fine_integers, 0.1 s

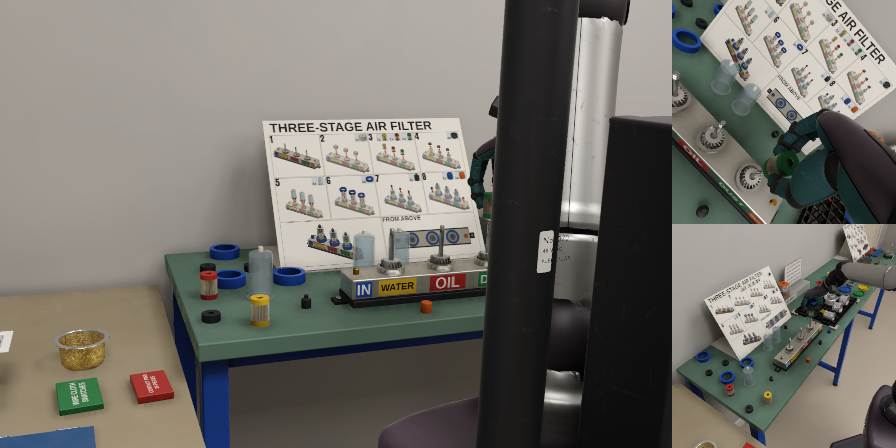R 512 -240 154, 0 0 -100, 99 15 0, 20, tips 16 29 124, 24 64 125, 7 65 125, -10 42 56, -22 42 51. Base. Camera -508 519 409, 88 -41 -23, -41 -91 2
51161,-23956,15422,-20407,-23846,-38,2035,1572,2926,12396,2353,6421,12490,662,6502,12484,-1005,4202,5623,-2187,4156,5073,0,0,0

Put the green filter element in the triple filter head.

51232,-23880,14129,-20407,-23846,-38,558,1572,4426,11996,2248,5757,12308,621,5614,12118,-1011,4262,5567,-2150,4158,5059,9,-18,1
